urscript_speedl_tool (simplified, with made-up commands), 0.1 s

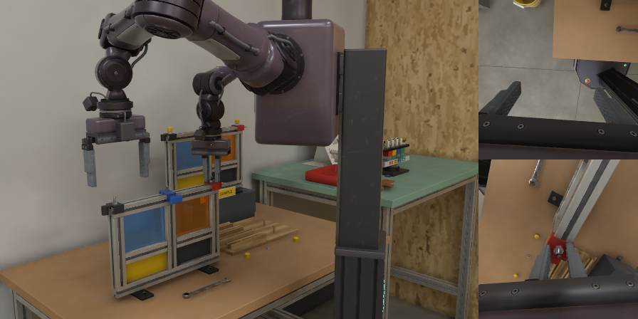R -85 348 1534, 1 100 0, -97 1 24, 23. L -247 228 1029, 0 100 0, 72 0 69, 110. Base. Camera 1344, 0 19 98, 100 1 0

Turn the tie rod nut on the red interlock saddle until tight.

right: speedl(in_tool([0.000, 0.000, 0.000, -0.01, 0.02, -1.11]), a=5)
right: rq_move(255)
left: speedl(in_tool([0.000, 0.000, 0.000, 0.00, 0.00, 0.00]), a=5)
left: rq_move(0)
set_base([0.000, 0.000, 0.00])
